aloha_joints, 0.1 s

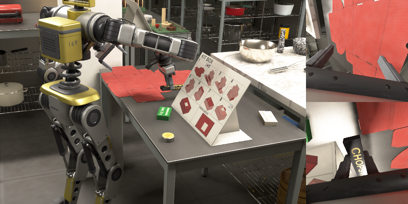R joints 70 58 -93 121 -124 80 -83, 394 -243 883, 22 -12 -97, 49 87 0, 32. L joints -8 10 -5 136 26 -80 66, 398 139 929, 63 -40 -67, -48 47 -74, 110. Torso joints 453. Base. Camera -1051 -1400 1583, 69 61 -39, 67 -74 2
[-0.140, 0.168, -0.081, 2.371, 0.447, -1.402, 1.149, 1.00, 1.230, 1.017, -1.625, 2.117, -2.166, 1.399, -1.445, 0.29, 0.453, 0.000, 0.000, 0.000]

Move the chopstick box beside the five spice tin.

[-0.140, 0.168, -0.081, 2.372, 0.447, -1.403, 1.150, 1.00, 1.300, 0.924, -1.547, 2.163, -2.007, 1.602, -1.227, 0.00, 0.453, 0.000, 0.000, 0.000]
